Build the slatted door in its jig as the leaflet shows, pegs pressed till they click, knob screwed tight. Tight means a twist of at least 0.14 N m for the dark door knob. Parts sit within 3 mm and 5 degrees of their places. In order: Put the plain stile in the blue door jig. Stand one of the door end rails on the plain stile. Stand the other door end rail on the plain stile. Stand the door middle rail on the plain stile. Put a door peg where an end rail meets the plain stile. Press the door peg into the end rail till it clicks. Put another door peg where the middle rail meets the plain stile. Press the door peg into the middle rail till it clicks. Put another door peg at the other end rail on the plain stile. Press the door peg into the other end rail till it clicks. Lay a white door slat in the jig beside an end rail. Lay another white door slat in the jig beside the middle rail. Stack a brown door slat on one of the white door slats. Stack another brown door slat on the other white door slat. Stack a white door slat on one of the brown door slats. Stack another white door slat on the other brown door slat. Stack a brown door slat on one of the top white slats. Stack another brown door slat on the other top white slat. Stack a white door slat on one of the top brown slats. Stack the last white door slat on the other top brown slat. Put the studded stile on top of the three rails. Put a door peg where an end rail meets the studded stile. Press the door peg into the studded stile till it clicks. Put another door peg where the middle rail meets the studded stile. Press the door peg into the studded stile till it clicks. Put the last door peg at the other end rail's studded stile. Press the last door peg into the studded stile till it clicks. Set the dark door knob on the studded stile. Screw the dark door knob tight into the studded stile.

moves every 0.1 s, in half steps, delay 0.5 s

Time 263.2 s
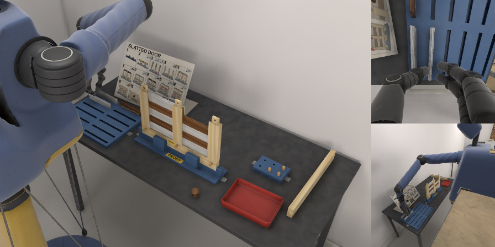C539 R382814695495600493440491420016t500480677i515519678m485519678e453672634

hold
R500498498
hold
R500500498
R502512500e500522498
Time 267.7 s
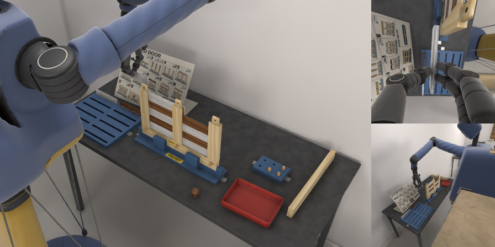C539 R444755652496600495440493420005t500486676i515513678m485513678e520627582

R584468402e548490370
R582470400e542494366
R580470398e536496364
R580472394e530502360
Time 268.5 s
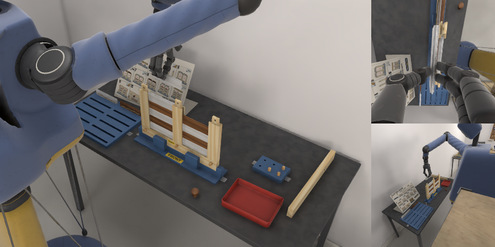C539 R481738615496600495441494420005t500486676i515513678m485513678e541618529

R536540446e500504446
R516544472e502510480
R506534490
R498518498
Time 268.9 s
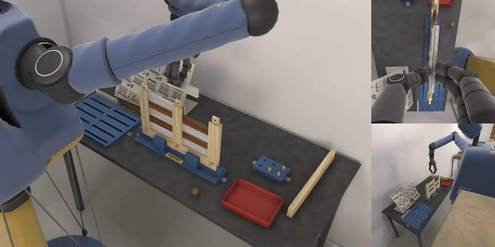C539 R498734593496600495440494420005t500486676i515513678m485513678e545621501

hold
R496496498500500500500
hold
R498498502
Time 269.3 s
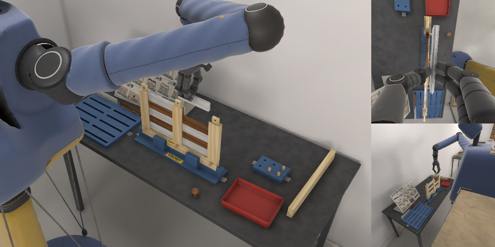C539 R505742583496600494440493420005t500486676i515513678m485513678e546622494

R506506512496500498500
R512514522494500498500
R510526522494500496500
R502536514496500494500
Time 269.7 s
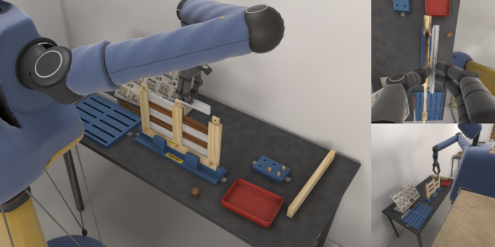C539 R505743583497600493440493420005t500486676i515513678m485513678e546623494

R498536504496500494500
R496530500
R496520498
R496514498
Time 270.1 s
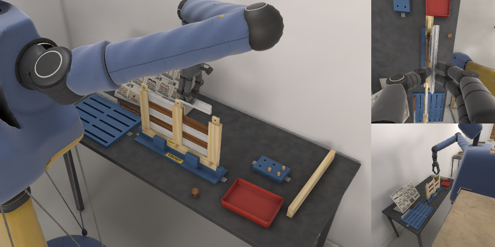C539 R506745585497600491440491420005t500486676i515513678m485513678e546623499

R496510502e500504504
R494508504
R494508502504500502500
R498512498506500506500
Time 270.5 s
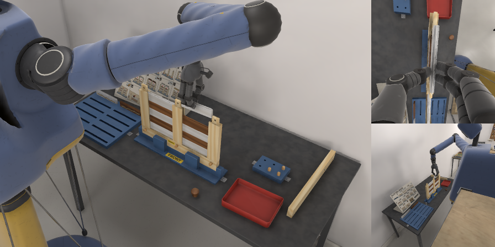C539 R507753587500599488440490421005t500486676i515513678m485513678e547626506

R500510496504500506500
hold
hold
hold
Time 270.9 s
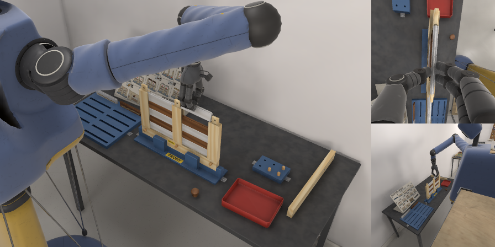C539 R507755587500599488440491421004t500486676i515513678m485513678e547626507

hold
hold
R494498500
hold
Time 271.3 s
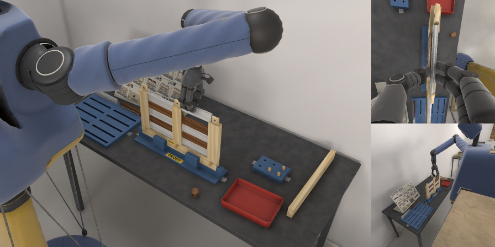C539 R507757587497599491440490420004t500486676i515513678m485513678e547628504

R494496500
hold
hold
R498512498502500502500
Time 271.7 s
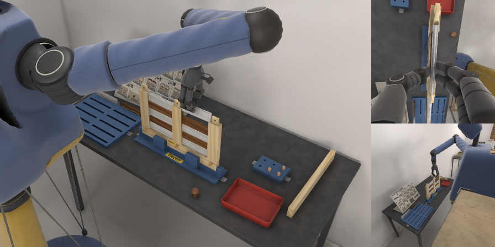C539 R507757587497600491440491420004t500486676i515513678m485513678e547628504

R500526498
R500530498
R498522500
R498518500
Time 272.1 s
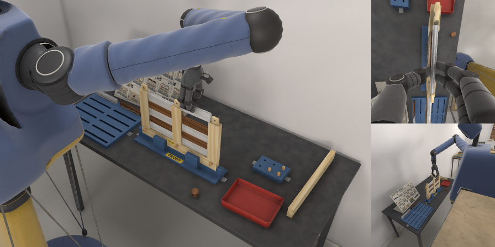C539 R506757587497600491440491420004t500486676i515513678m485513678e547628504

R496516500
hold
R496500500
hold
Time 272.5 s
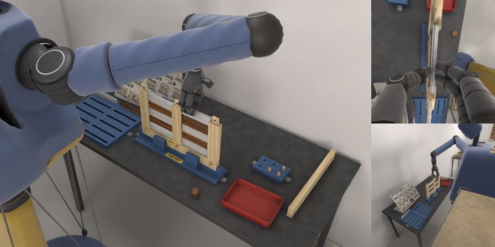C539 R507762587496600491440491420004t500486676i515513678m485513678e548632504

hold
Rt500507498i500494498m500494498
Rt500501500i500499500m500499500
Rt500498500i500501500m500502500
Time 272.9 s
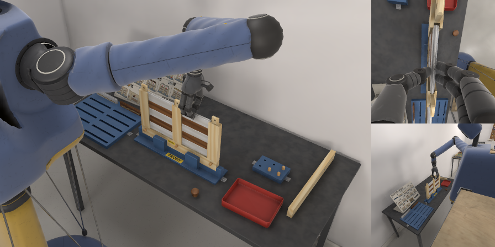C539 R507765587496600492440491420005t500486676i515513678m485513678e549633504

Rt500497500i500503500m500503500
Rt500496499i500504499m500504499
Rm500504500
Rt500497500i500503500m500503500
hold
R496484500
R496460500e496478488
R498428500t500493500i500506500m500506500
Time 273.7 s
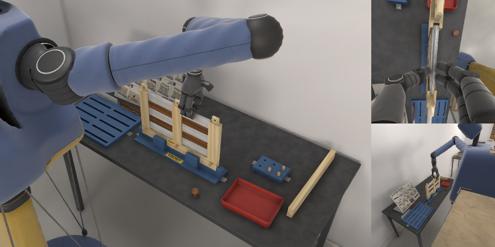C539 R507765587496600492440491420011t500483677i515516678m485516678e549633504

R498404500
R510404496500504500500
R532424494498510500500t500498500i500503500e492472460
R566456490496520500500e496488458
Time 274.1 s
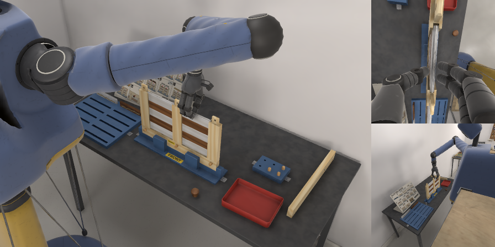C539 R507762587496600492440491420016t500480677i515519678m485519678e548631504

R600486484496532498500e500508456
R620510480496538498500e506528454
R626524476498540496500e506532460
R624534472498540494500e506534464
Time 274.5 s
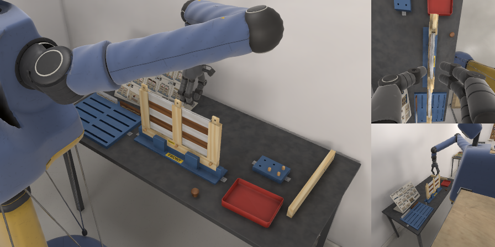C539 R509745587496600493439492421028t500474677i515524678m485524678e547625498

R620540470498540494500e506536472
R618546468498542494500e506536476
R616550466500542492500e504532480
R614556464500542492500
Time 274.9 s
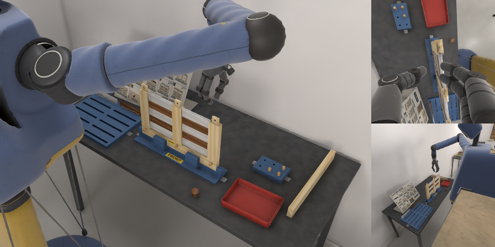C539 R533745583494599491420490440029t500473677i515525678m485525678e547627487

R612560464502542492500
R610564464502542492500
R606568462502542492500e506536498
R606568464502540492500
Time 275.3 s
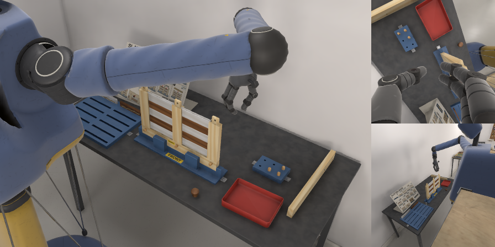C539 R556753578493599492408491463029t500473677i515525678m485525678e547632483

R606568464502540492500
R606568464502542492500
R606568462502542492500
R606566462504542492500e508546532
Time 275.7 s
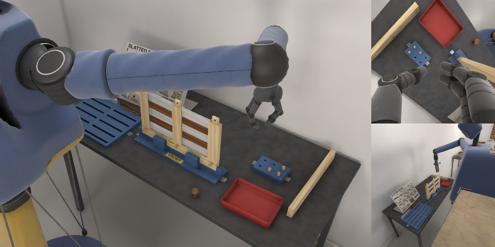C539 R582768570495600494400494496029t500473677i515525678m485525678e549641480

R608564462504542492500e508548540
R608564464504540494500e508558554
R604572466502540494500e506570564
R586576472502534494500e504580568
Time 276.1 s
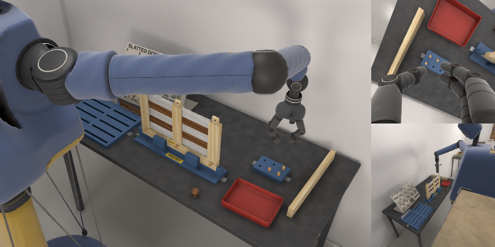C539 R605783562496600496403497525029t500473677i515525678m485525678e550650484

R562578480502524494500e500582562
R534566488502514494500e498566548
R510552492e496560528
R500528498e496550514
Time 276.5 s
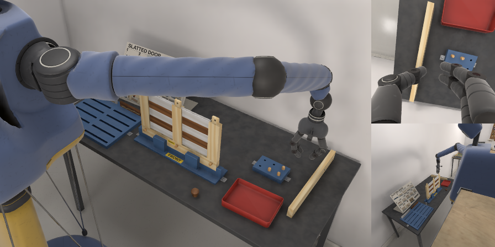C539 R627798555497600499415499552029t500473677i515525678m485525678e552660494

R496510498e498530514
Re498518516
hold
hold
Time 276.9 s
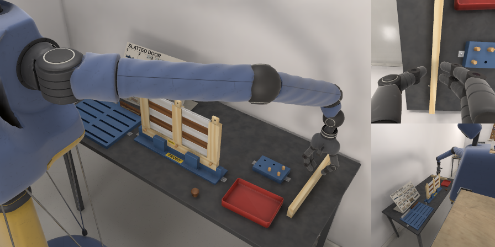C539 R637811552499600499422499562029t500473677i515525678m485525678e552670502

R490512504
R486528506
R486538504
R492538502
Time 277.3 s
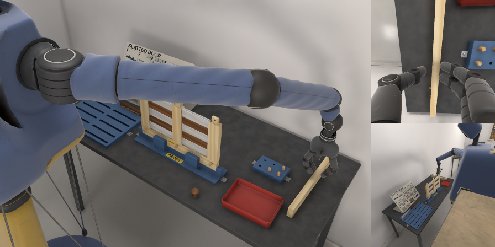C539 R637814552500600500422500562029t500473677i515525678m485525678e552674502

R494532500
R494520500t500504500i500496500m500495500
R496508498t500505500i500495500
R496498500t500505500i500495500m500495500
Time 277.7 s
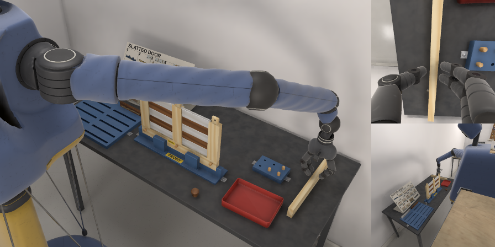C539 R635818553500600500422500562029t500473677i515525678m485525678e551676502

Rt500505500i500495500m500494500
Rt500501500i500495500m500494500
Ri500495500m500499500
Rt500510496i500494498m500493497
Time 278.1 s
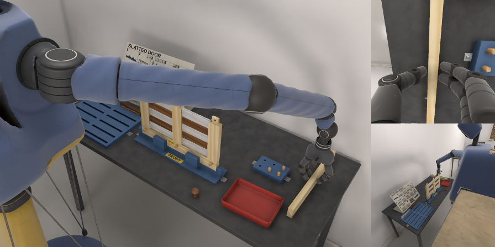C539 R635825553500600500422500562026t500475677i515524678m485523678e551681505

Rt500521492i500488495m500486494
Rt500528487i500482492m500480491
Ri500482492
Ri500480492m500479491
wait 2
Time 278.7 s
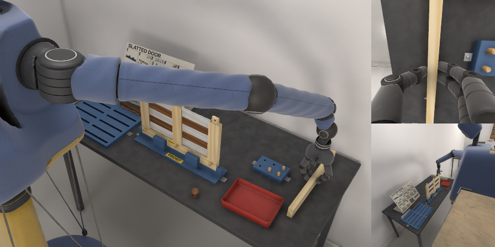C539 R635825553500600500422500562017t500479677i515518678m485518678e551681505

hold
hold
hold
R498492498
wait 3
R496470500
R494440500
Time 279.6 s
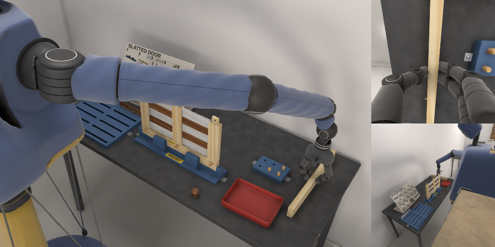C539 R635825553500600500422500562016t500480676i515518678m485518678e551681505

R488410500500502500500
R476394502500506502500
R452388508496512504500e502444470
R428390514494520506500e500444468
R410398520492526506500e500450468
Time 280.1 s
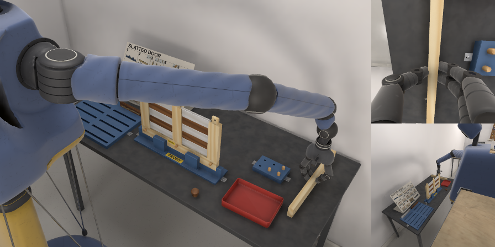C539 R635821553500600500422500562016t500480676i515518678m485518678e551677502

R402402520490528506500e498458472
R398406520490528508500e498464480
R398406520490528508500
R398406520490528506500
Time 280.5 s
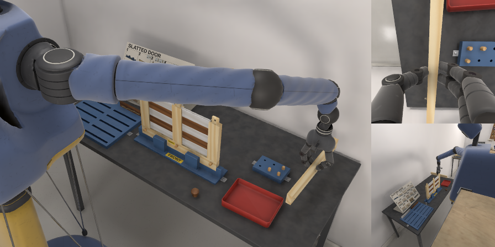C539 R629801554500600499425501567016t500480676i515518678m485518678e552664490

R400408518490528506500
R412412518492524506500e496468500
R420422516492522506500e496454512
R422426516492522504500e494440514
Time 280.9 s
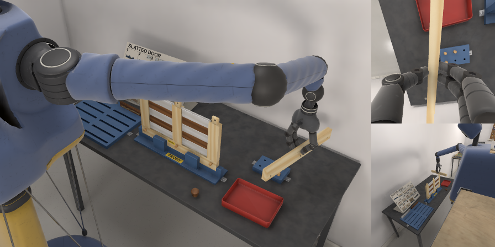C539 R609781558496600494440503580016t500480676i515518678m485518678e551654481

R416420520492522502500e492426516
R408422520492524502500e490426516
R398422522494528500500e488432512
R388428526496534500500e488442508
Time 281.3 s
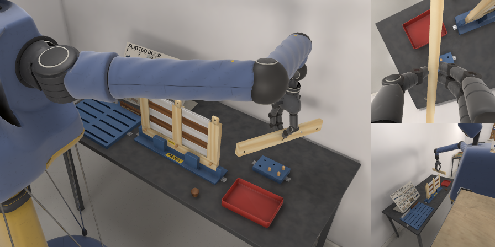C539 R592765561493599490453506588016t500480676i515518678m485518678e550650478

R380438530496536498500e492462506
R374452534498538496500e494470510
R370466538500540494500e490458514
R368472540502544494500e492464518
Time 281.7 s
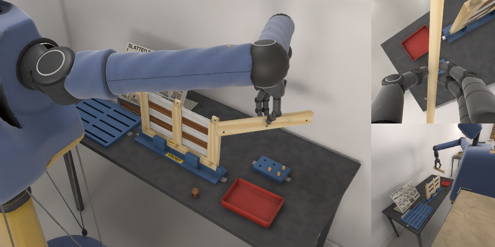C539 R573748565491599486470510595016t500480676i515518678m485518678e547632478

R366474540504544494500e496478520
R366478540506544492500e500488522
R366480540508544492500e498484530
R368480540508544494500e498484540
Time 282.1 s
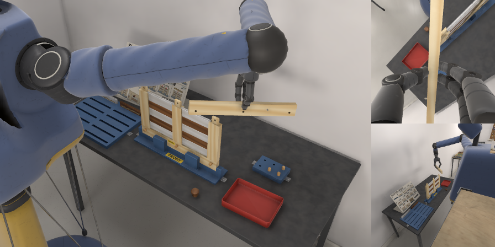C539 R549737572492599487496512599016t500480676i515518678m485518678e545623479

R370486540510544494500e498484550
R378500538510540494500e500488558
R404524530508532498500e504502554
R434542520506522500500e508518544
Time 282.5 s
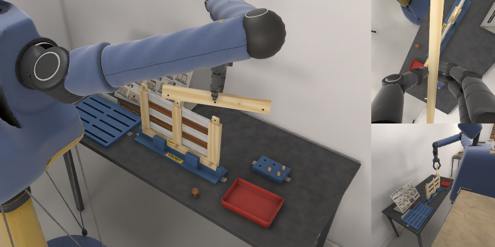C539 R523733580496600492527508596016t500480676i515518678m485518678e544618485

R466544510t500525489i500480491e510526524
R486536502502504502500e508526508
R494518498
hold
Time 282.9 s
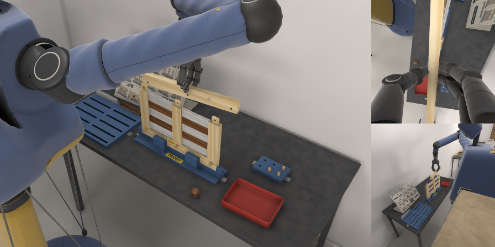C539 R498732588501600499554500584016t500480676i515518678m485518678e543614498

R494496500
hold
hold
hold
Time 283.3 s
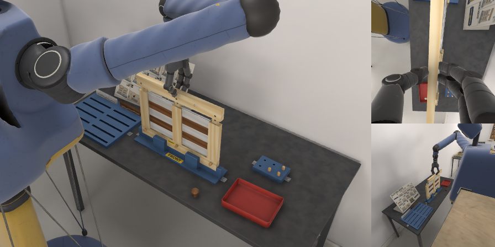C539 R492741590501600501560499580016t500480676i515518678m485518678e544617503

R498498500
R498498500
hold
hold
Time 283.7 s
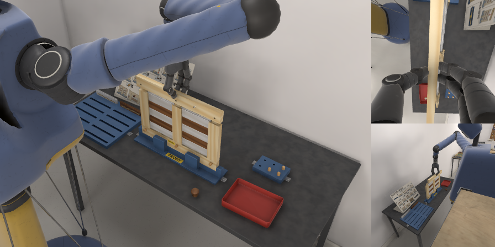C539 R492741590501600501560499580016t500480676i515518678m485518678e544617503

R496498518500500498500
R496500534
R496500542500502498500
R496502536
R496506520
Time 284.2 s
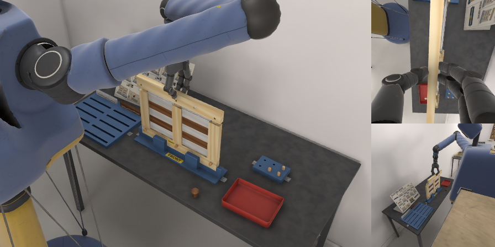C539 R492742590501600501560499580016t500480676i515518678m485518678e544618503

R496508504
R498508498
R498508498
R496510500
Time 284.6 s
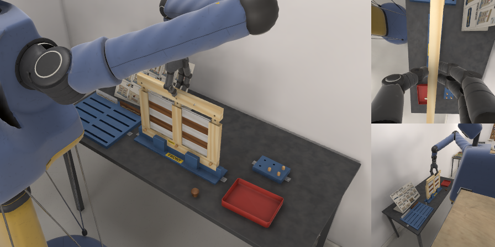C539 R492742596502600501561498579016t500480676i515518678m485518678e544617511

R496508500
hold
hold
hold
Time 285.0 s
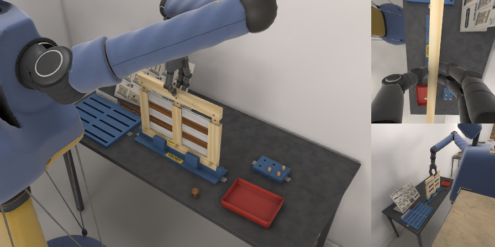C539 R492745598502600501561498579016t500480676i515518678m485518678e544619513

hold
R496504500e500502502
R496514500
R496518500
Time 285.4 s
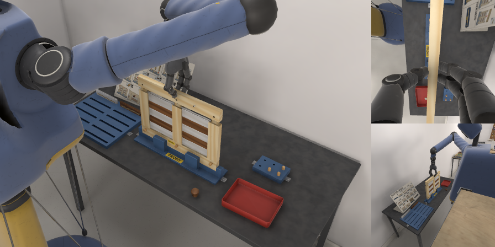C539 R492747598502600501561498579016t500480676i515518678m485518678e544620513

R496518500
R498516500
R496512500
R496506500
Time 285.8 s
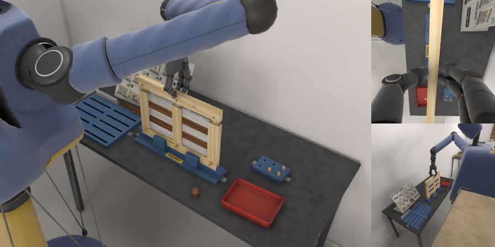C539 R492748598502600501561498579016t500480676i515518678m485518678e544620514

hold
hold
R498504500t500513495i500489496m500489496
Rt500499500i500499500m500499500
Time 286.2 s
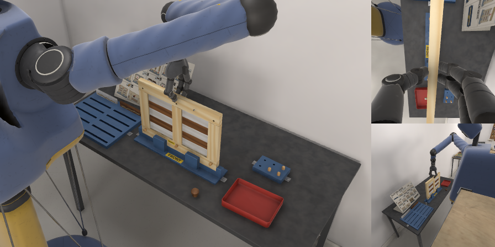C539 R492752598502600501561498579016t500480676i515518678m485518678e545622515

Rt500498500i500501500m500501500
Rt500498500i500503500m500503500
Rt500497500i500504500m500504500
Rt500495500i500507500m500507500
Rt500495500
Rt500497500
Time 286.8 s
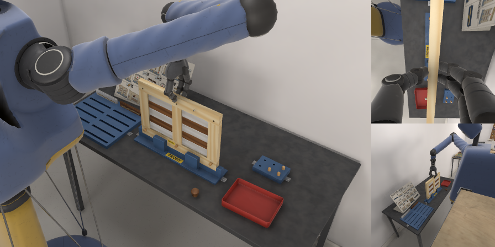C539 R492752598502600501561498579018t500478676i515519678m485519678e545623515

Rm500501500
hold
R496484500
R496460500
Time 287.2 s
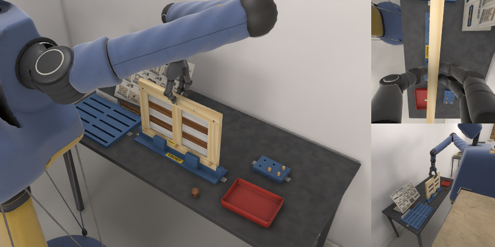C539 R492753598502600501561498579025t500475677i515523678m485523678e545623515

R502438498t500505500i500495500m500494500e490470476
R510428496498498500500e490462466
R536438494498496500500t500505500i500495500m500494500e494476454
R572464492496494502500t500504500i500495500m500496500e504500442
R602494490496492502500t500503499i500498499m500497499e510520440
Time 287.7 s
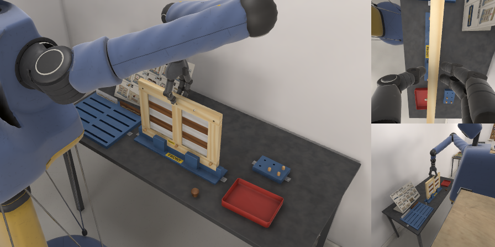C539 R492751598502600501561498579032t500472677i515527678m485527678e545621514

R620516486496490502500t500502500i500497500m500498500e510528446
R622532484496488502500t500502499i500498499m500497499e510532456
R620540482496488500500t500501500i500499500m500499500e510534466
R618546482498488500500t500502499i500499499m500498499e510538472
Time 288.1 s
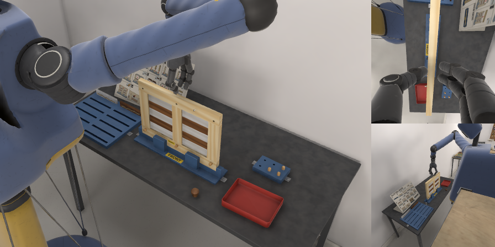C539 R498739597502600501559498581022t500477677i515522678m485521678e544616505

R616548480498490500500t500500501i500500501m500501501e510536478
R616550478498490498500m500501500e510536484
R614554478498488498500i500500501e508532496
R614558478498488498500e508532504
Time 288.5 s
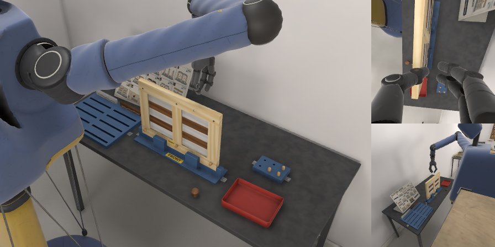C539 R519742595499600498554502584016t500480676i515519678m485518678e545620497

R614560478498490500500e508532510
R612558480500490500500e508530518
R612558480500490498500
R604552482500490498500e510544526
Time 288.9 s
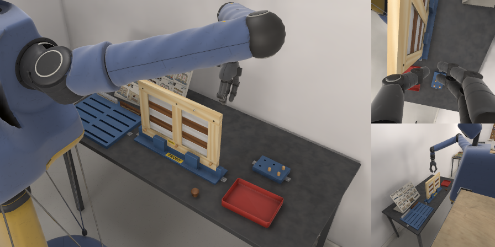C539 R547754590497600496546505589016t500480677i515519678m485518678e547628493

R590548484498490498500e512566518
R568536488500492498500e512570514
R546524492
R522510496500498498500
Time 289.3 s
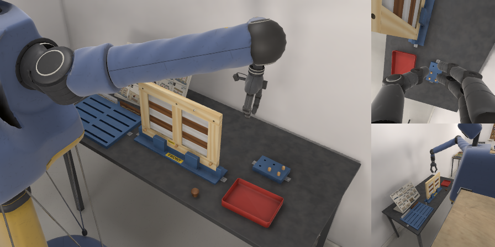C539 R571766586495600495539507592016t500480677i515519678m485518678e549634496

R506502498
R498498500
hold
R496498500500500498500
